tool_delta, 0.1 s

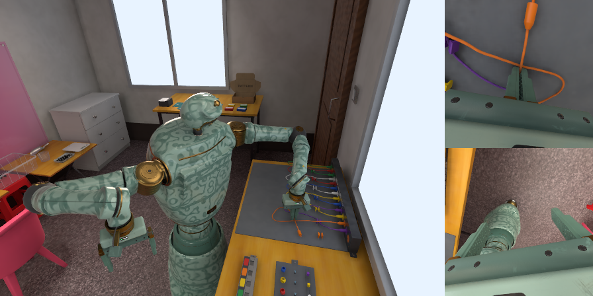R -287 601 460, 0 100 1, -91 1 -42, 110. L 289 841 834, 0 100 1, -100 0 -1, 3. Base. Camera 860, -2 48 88, 100 5 0

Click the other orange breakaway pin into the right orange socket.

R500500500 L500500500500500500498 B500500500
